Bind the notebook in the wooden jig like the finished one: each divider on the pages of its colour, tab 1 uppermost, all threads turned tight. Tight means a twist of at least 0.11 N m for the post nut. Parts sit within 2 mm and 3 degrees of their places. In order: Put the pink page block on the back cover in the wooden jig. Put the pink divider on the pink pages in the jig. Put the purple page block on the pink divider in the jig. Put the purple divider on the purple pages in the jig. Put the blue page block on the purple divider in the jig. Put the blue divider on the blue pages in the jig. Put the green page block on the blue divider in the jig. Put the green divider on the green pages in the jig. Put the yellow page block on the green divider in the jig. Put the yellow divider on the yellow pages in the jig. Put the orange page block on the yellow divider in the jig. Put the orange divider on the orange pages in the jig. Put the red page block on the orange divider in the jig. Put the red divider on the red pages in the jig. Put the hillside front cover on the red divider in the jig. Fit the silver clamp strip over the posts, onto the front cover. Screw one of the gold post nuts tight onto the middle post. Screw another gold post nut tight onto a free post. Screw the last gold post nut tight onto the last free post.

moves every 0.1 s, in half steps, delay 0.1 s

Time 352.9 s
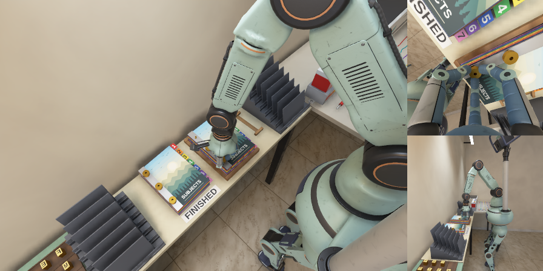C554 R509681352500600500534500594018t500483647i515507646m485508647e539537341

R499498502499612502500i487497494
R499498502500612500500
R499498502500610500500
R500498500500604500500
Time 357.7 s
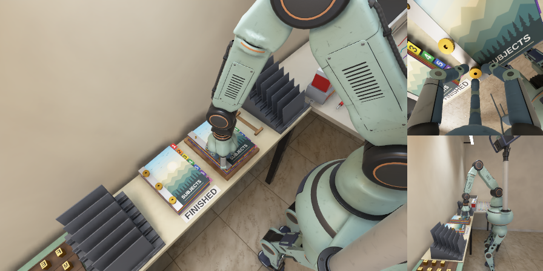C554 R509681352500600500587500451027t500479647i519511647m481511646e539537341

Rt500505500i495497500m504497500
Rt500503500i499499500m500500499
Rt500504498i494497497m505497497
R500502500t500507496i490494494m510495495
Rt500510495i486492492m513493494
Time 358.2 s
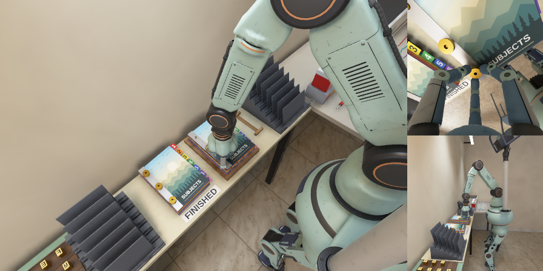C554 R509681352500600500587500451019t500483647i515509647m484509646e539537341

Ri487492493
R500500500500526500500t500509496
R500500500500572500500
R500500500500604500500
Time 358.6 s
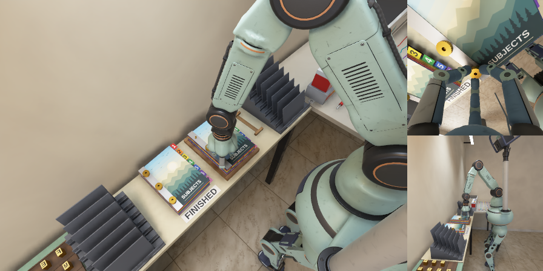C554 R509681352500600500584500445018t500484646i515508646m485508646e539537341

R500500500500614500500
R500500500500614500500
R500500500500616500500
R500500500498616501500
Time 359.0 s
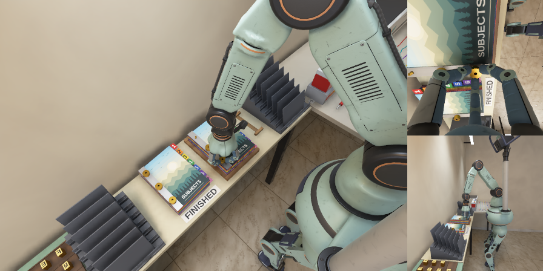C554 R509681352500600500506500400018t500484646i515508647m485509646e539537341

R500500500498614501500
R500500500500616500500
R498500499500616500500i486494493m510494495
R498500499500616500500
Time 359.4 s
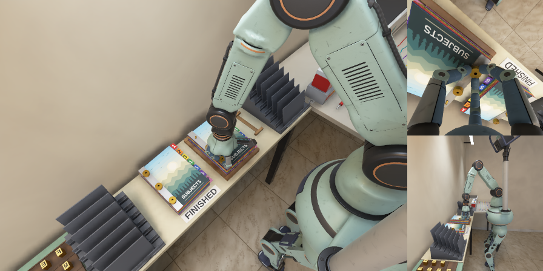C554 R509681352500600500436500423018t500484646i515508647m485509646e539537341

R500500500498616501500
R498500499498602501500
R498498499500576500500
R498498499500560500500
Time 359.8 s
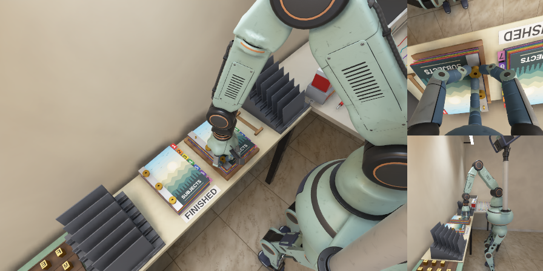C554 R509681352500600500400500503018t500483646i515508646m485508646e539537342

R498500499500556500500
R498500501500554500500
R498500501499554502500
R498500499499554502500i485497493m508492495
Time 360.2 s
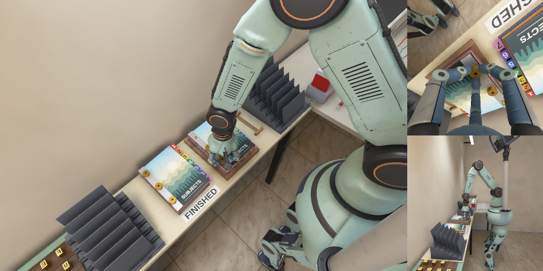C554 R509681352500600500410500543018t500483647i516506646m487510646e539537341

R498498501500554500500
R498498501500554500500t500510495i484501494m507489495
R499498502500554500500
R499498502500546500500i484504494m506487495
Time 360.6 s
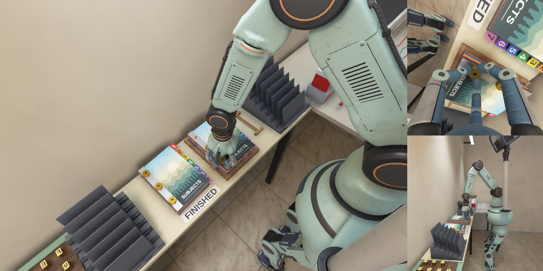C554 R509681352500600500434500575017t500484646i516504646m487511646e539537341

R499500502499532502500
R499500502499522502500i483505494m505485494
R500500500501494498500
hold
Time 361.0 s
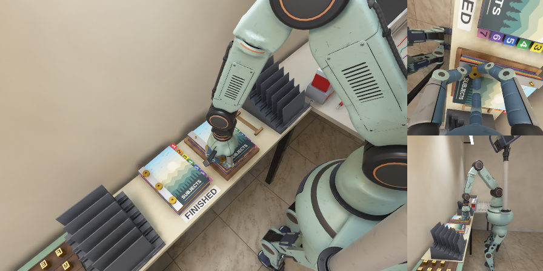C554 R509681352500600500452500588017t500484646i516504646m487512646e539537341

R499500502500494500500
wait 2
Rt500506498i491502497m504491497
Rt500501500i498500500m501498500
R501498502t500498500i501501500m498501500
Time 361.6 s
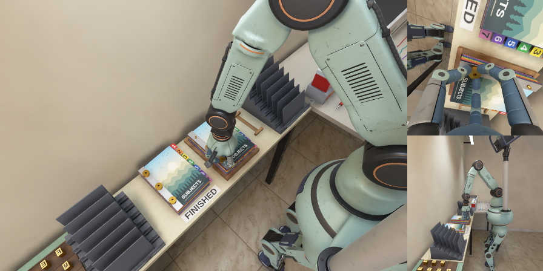C554 R509681352501600500446500584017t500484646i515504646m486511646e539537341

Rt500497500i503503500m497502500
hold
Rm499500500
hold
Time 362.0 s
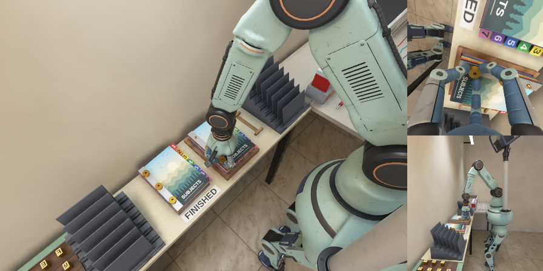C554 R509681352500600500447500585024t500480647i518507646m483513646e539537341

Rt500499500i501502500m500499500
Rt500498500i501503500m499499500
R500496500m498499500
R500490500500498500500i500502501
R501482502500496500500
R502474509500492500500i500501500
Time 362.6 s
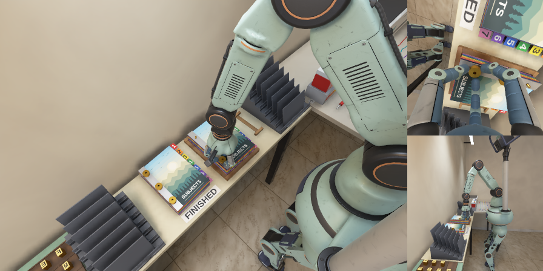C554 R509680352500600500446500584027t500478647i519510646m482511646e540536341

R503468521500482500500
R503468534500468500500
R504476547500456500500
R506486555501448498500
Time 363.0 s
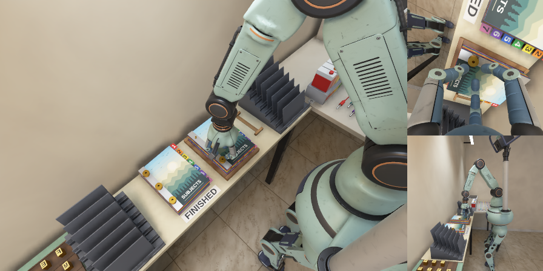C554 R509673356500600500435500576028t500478647i519511646m481511646e545533341

R506496564501444498500
R506502564500442500500
R507506566502438501500
R507508566502438501500
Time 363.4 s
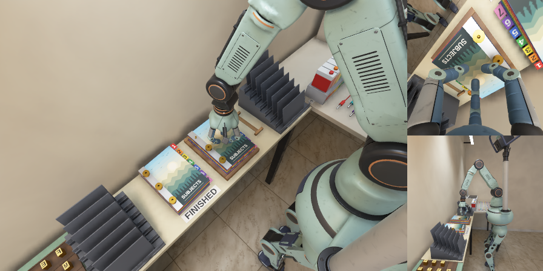C554 R510672367501600499413501549028t500478647i519511646m481511646e547534347

R508508564500440500500
R508508564500440500500
R508510564502440499500
R508510564502440499500
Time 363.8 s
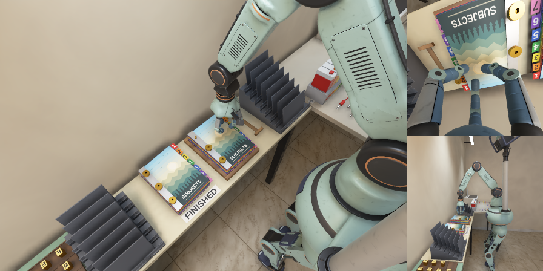C554 R512674383500600499400500498028t500478647i519511646m481511646e548537355

R508512564502440501500
R508516564502440501500
R508520562502440501500
R507522560500444500500
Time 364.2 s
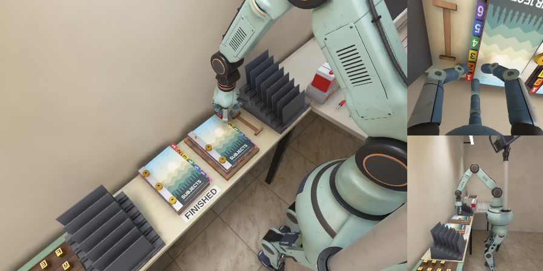C554 R514677398500600500411500455028t500478647i519511646m481511646e548542362

R505526553500452500500
R504526540502462501500
R503522528502474499500
R500514515502484499500
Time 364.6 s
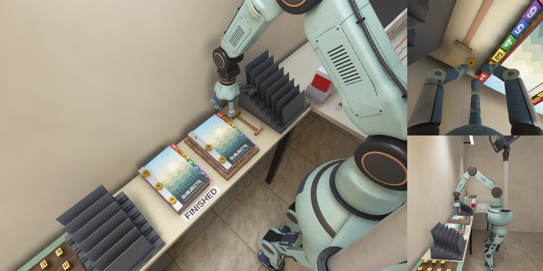C554 R515682409500600499433499426028t500478647i519511646m481511646e548549370

R500506506
hold
R500500500
hold
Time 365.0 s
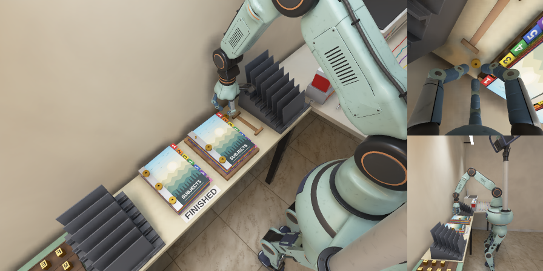C554 R515684411500600500438500421028t500478647i519511646m481511646e547551371

hold
R500508500
R500518500498500501500
R498530499
R498536499
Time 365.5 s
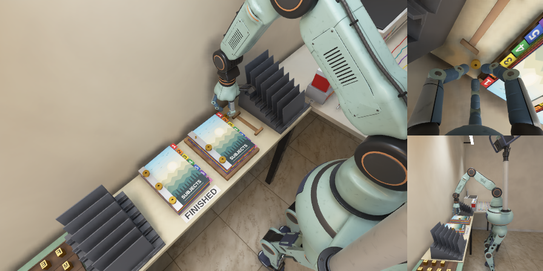C554 R515686411500600500438500421028t500478647i519511646m481511646e547552372

R501536498
R500530500
R500522500
R500514500
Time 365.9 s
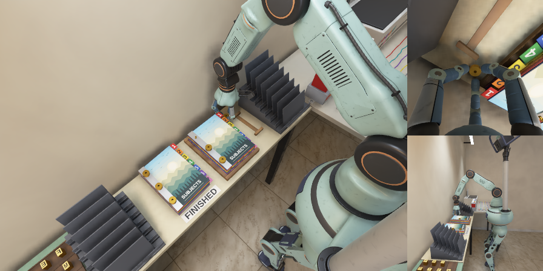C554 R515693411500600499438499421028t500478647i519511646m481511646e545557375

hold
R500502500
hold
hold
Rt500505500i496498500m503498500
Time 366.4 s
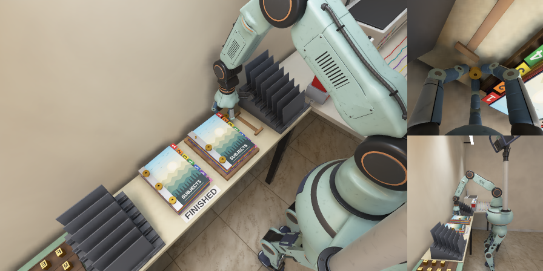C554 R515695411500600499438499421028t500478647i519511646m481511646e544558376

hold
Rt500505500i496498500m503497500
Rt500505500i496498500m503497500
Rt500503499i497498499m503498499
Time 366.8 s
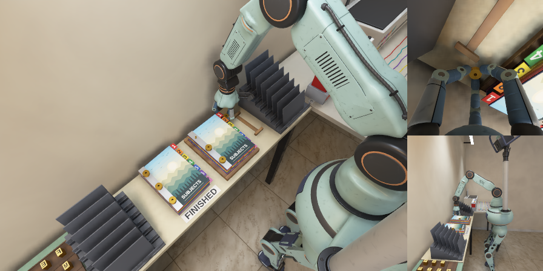C554 R515695411500600499438499421021t500482647i516509647m483510646e544558376

Rt500505497i493496496m507496496
R500500500t500505497i492495496m508496496
R500494500i493496496
R500484500m506497497
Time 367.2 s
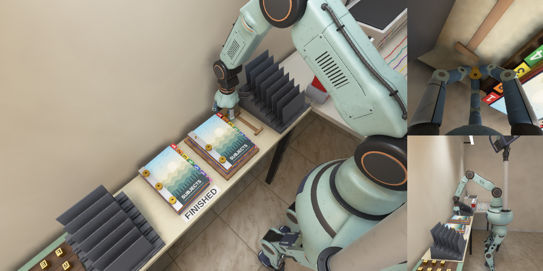C554 R515695411500600499438499421019t500483647i515509646m484509646e544558376

R500468500500496500500
R499456498500490500500
R492444492500478500500
R482440483500466500500
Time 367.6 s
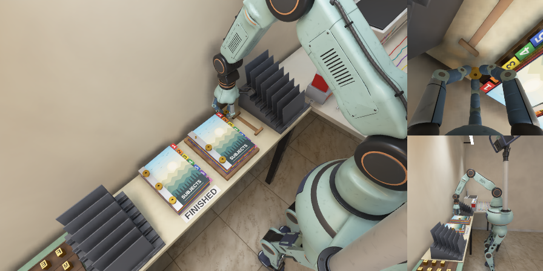C554 R514687410500600499443499418019t500483647i515509646m484509646e546554373

R469446469500452500500
R457456458500440500500
R451470452500434500500
R446480446500430500500
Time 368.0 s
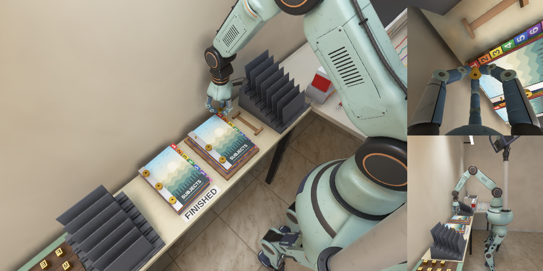C554 R507676403500600500478500402019t500483647i515509646m484509646e546546366

R447490443500432500500
R445492440500432500500
R448498439500432500500
R450502439500434500500
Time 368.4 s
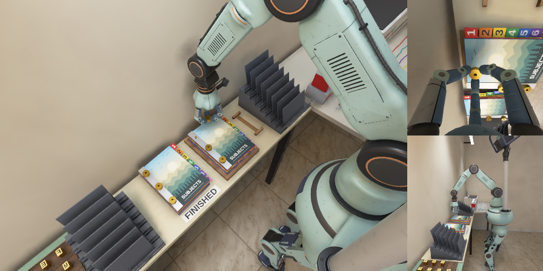C554 R495674390500600500530500405019t500483647i515509646m484509646e541545358

R455506445500440500500
R462510455500452500500
R473512468500466500500
R484512481500478500500
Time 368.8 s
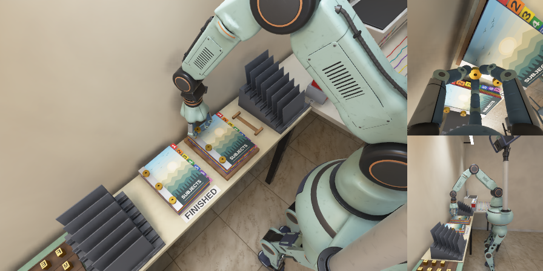C554 R487675380500600500564500423019t500483647i515509646m484509646e535546352

R494506492
R499502498499498502500
hold
hold
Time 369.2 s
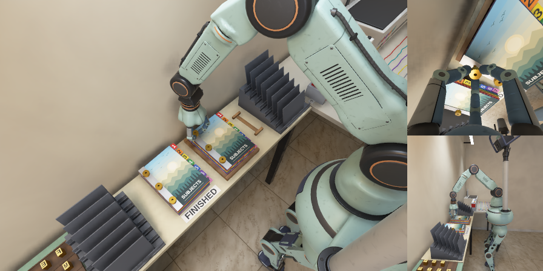C554 R485677378500600500571500430019t500483647i515509646m484509646e534547351

hold
R498502499
R498506499
R499510502
R499512502
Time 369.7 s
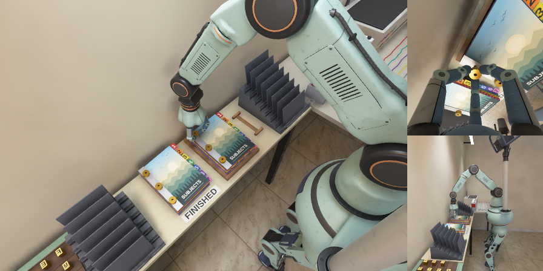C554 R485678377500600500571500430019t500483647i515509646m484509646e533547351

R500512500
R500510500
R500506500
R500504500500508500500t500506497i494496497
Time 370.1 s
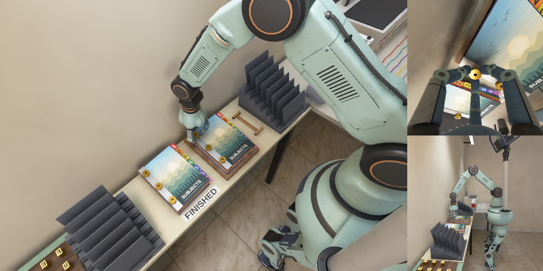C554 R485680378500600500571500430019t500483647i515509646m484509646e532549352

R500502500500548500500
R500500500500590500500
R500500500500608500500
R500500500498612501500
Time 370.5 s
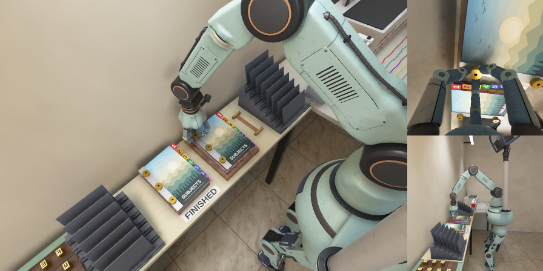C554 R485681378500600500533500406019t500484646i516508646m485510646e532549352

R500500500498612501500
R500500500500612500500
R500500500500614500500
R500500500500612500500
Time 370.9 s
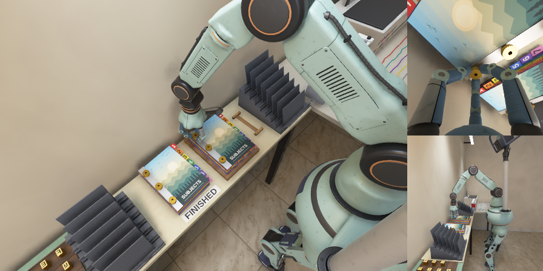C554 R485681378500600500451500413019t500484646i516508646m485510646e532549352

R499500502498612499500
R498500501499612502500
R498500499499612502500
R498500499500614500500i491498496m503496498
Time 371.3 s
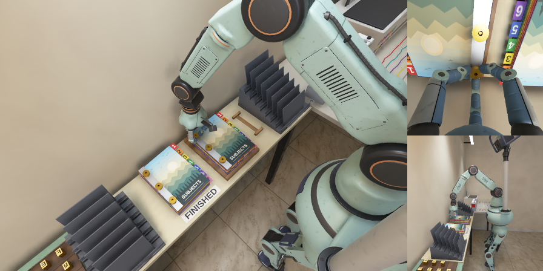C554 R485681378500600500402500479019t500483646i517507646m486510645e532549352

R498500501500612500500
R498500501499612502500
R499500502499612502500
R499500502499614502500
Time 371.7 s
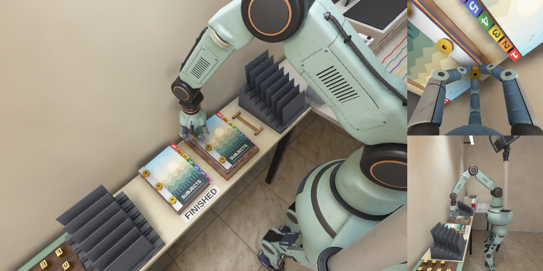C554 R485681377500600500420500560019t500483646i516508646m485508645e532549352

R498500501499614502500
R498500501500612500500i492499497m505498498
R499500504500612500500
R499500504499606502500
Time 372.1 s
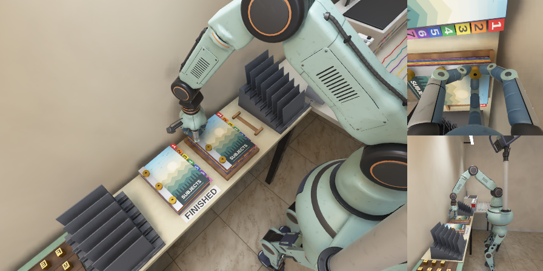C554 R485681377501600500492500600019t500483646i515508646m484508646e532549352

R499500502499566502500
hold
R499500504500504500500
hold
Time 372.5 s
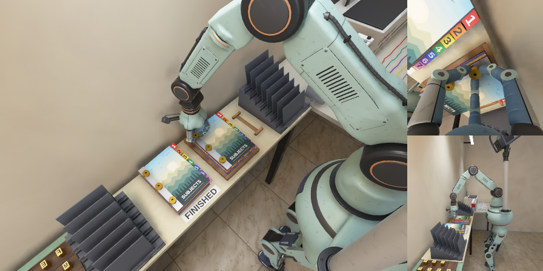C554 R485681377500600500532500595019t500483646i515508646m484508646e532549352

R500500500i494497498m506499498
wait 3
R500500500
hold
hold
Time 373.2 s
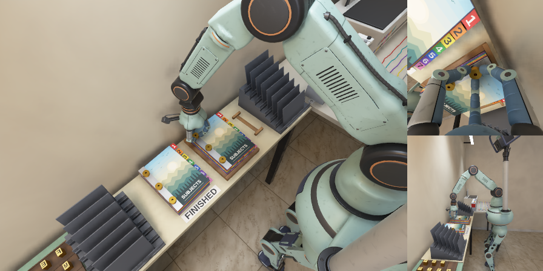C554 R485681377500600500532500595019t500483646i515509646m484509646e532549352

hold
R499500502500492500500
R499500502500452500500t500503499i497498499m503499499
R499500504500410500500t500499500i501500500m500501500
R499500504500390500500t500498500i502501500m498502500
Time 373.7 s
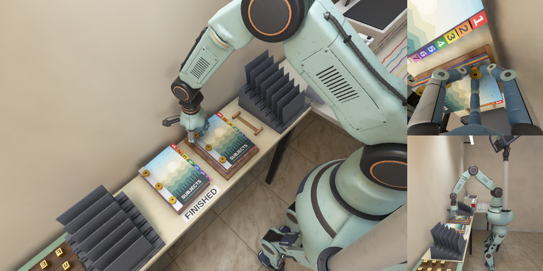C554 R485681377500600500508500600020t500483646i515509646m484509646e532549352

R499500502502388501500t500498500i503501500m498502500
R500500500502386501500
R500500500501386498500t500500499i502501500m499500500
R500500500501386498500m500499500
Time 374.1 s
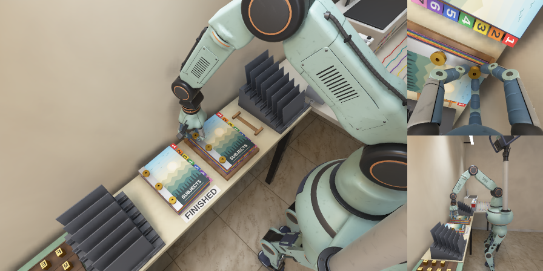C554 R485681378499600500430499572025t500480647i518510646m482511646e532549352

R500500500500388500500
R500500500500386500500m501500500
R500500500502388501500
R500500500502388501500t500499500m500501500
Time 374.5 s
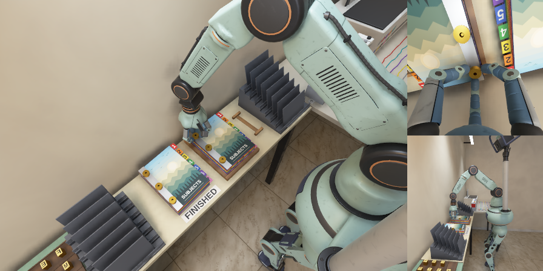C554 R485681378500600500400500505026t500480646i519510646m482510646e532549352

R500498500501386498500m499500500
R500500500501386498500
R500500500502386501500
R500500500502388501500
